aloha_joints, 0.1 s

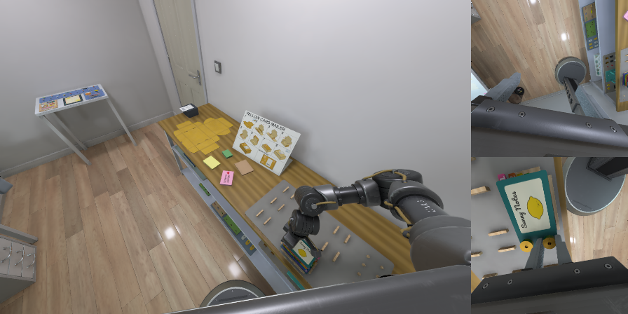R joints 56 43 -103 120 -70 -39 128, 309 -265 86, 0 0 -100, -57 82 0, 23. L joints -1 134 11 122 -71 41 134, 349 468 570, 0 0 -100, 0 -100 0, 110. Torso joints 923. Base. Head -7 46. Camera 130 -10 821, 69 -9 -72, -12 -99 0
[-0.013, 2.335, 0.200, 2.121, -1.232, 0.719, 2.335, 1.00, 0.985, 0.744, -1.790, 2.089, -1.215, -0.677, 2.236, 0.21, 0.923, 0.000, 0.000, 0.000, -0.124, 0.802]

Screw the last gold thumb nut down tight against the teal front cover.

[-0.013, 2.334, 0.200, 2.122, -1.232, 0.718, 2.336, 1.00, 0.957, 0.748, -1.747, 2.088, -1.245, -0.682, 2.710, 0.19, 0.923, 0.000, 0.000, 0.000, -0.123, 0.802]
